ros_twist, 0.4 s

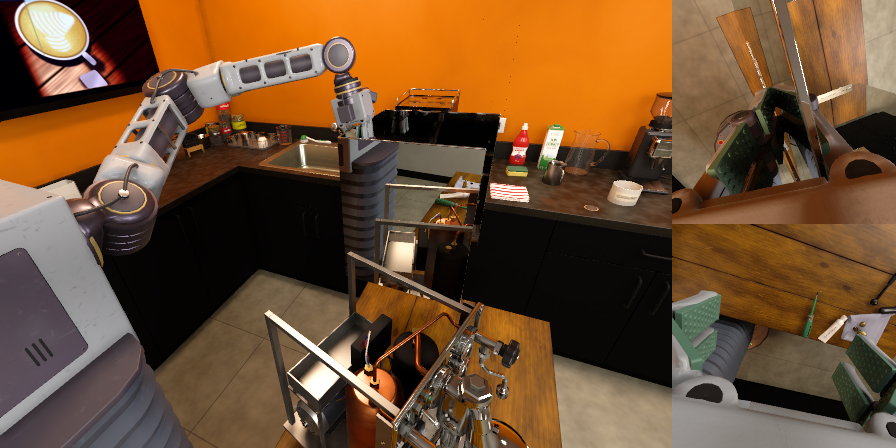R 518 -274 1350, 0 0 -100, 0 -100 0, 112. L 323 721 1356, 27 -2 -96, 96 -4 27, 13. Camera 607 -21 1638, -39 76 -52, 90 42 -5

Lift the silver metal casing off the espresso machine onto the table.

right_twist: {linear: {x: 0.000, y: 0.001, z: 0.000}, angular: {x: 0.00, y: 0.00, z: 0.00}}
right_gripper: {position: 0.112}
left_twist: {linear: {x: 0.012, y: 0.002, z: -0.230}, angular: {x: 0.01, y: 0.07, z: -0.01}}
left_gripper: {position: 0.000}
